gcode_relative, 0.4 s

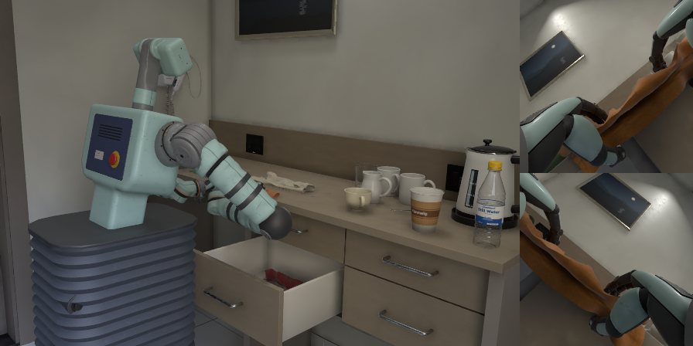R 474 -77 826, 78 17 -60, 61 -1 79, 39, tips 13 20 103, 18 70 105, 3 73 105. L 474 61 825, 78 -17 -60, -61 0 -79, 46, tips 13 -14 104, 18 -70 105, 3 -75 105. Base. Camera -674 -1306 1259, 67 71 -20, 73 -69 2

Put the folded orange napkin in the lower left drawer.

T1 G91 G1 X2.8 Y-0.5 Z3.6 A-0.2 B-2.1 C0.0 S29.1
T1 M100 (thumb) -0.1 -1.3 1.4
T1 M100 (index) 0.0 -1.6 -0.5
T1 M100 (middle) 0.0 -2.8 -0.1
T2 G91 G1 X2.0 Y-0.1 Z4.2 A-0.3 B-2.0 C0.0 S26.4
T2 M100 (thumb) 0.3 -3.9 -0.6
T2 M100 (index) 0.4 4.5 -1.1
T2 M100 (middle) 0.0 4.1 -0.5
